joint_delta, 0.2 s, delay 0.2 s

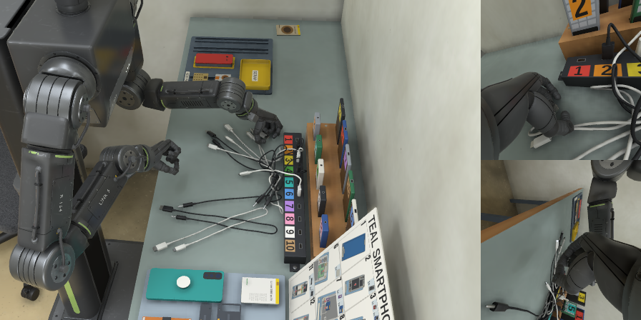R joints -7 42 -69 139 -20 -44 -30, 237 0 66, 74 10 -67, -14 99 0, 0, tips 14 33 90, 16 42 91, 5 37 57, -8 35 50, -18 33 46. L joints -7 5 -9 112 -16 -73 60, 451 193 -1, 14 -24 -96, -73 -68 6, 14, tips 15 -21 91, 15 -58 92, 5 -37 63, -8 -34 55, -18 -33 50. Torso joints 794. Base. Camera 492 -991 1109, -7 70 -71, 99 11 0

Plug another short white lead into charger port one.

Rt500501499i501498498m500500499r500500500l500500500 L456554507529559559552501t500499500i499500500m500500500r500500500l500500500 B500500500
